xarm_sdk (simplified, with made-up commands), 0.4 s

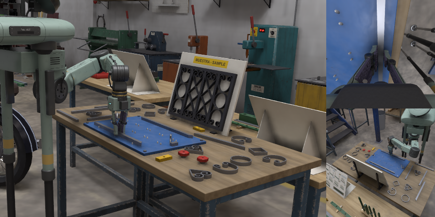R 383 -252 878, 0 0 -100, -97 25 0, 14. Base. Camera -837 -1444 1359, 77 60 -22, 62 -78 4
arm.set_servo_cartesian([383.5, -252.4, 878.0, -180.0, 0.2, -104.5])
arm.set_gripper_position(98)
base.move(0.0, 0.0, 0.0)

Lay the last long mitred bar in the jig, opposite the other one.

arm.set_servo_cartesian([383.5, -252.2, 875.4, -180.0, 0.6, -104.5])
arm.set_gripper_position(0)
base.move(0.0, 0.1, 0.0)
